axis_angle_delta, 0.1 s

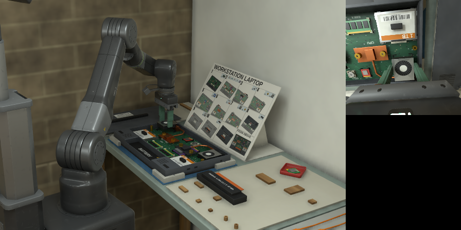R 606 302 56, 0 0 -100, 12 99 0, 55. Base. Camera -621 -1328 827, 58 74 -34, 79 -61 1

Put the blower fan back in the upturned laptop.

position: 0.0 0.0 -1.4; rotation: 0.88 -0.47 0.03 0.1; gripper: 4.5
base: 0.0 0.0 0.0
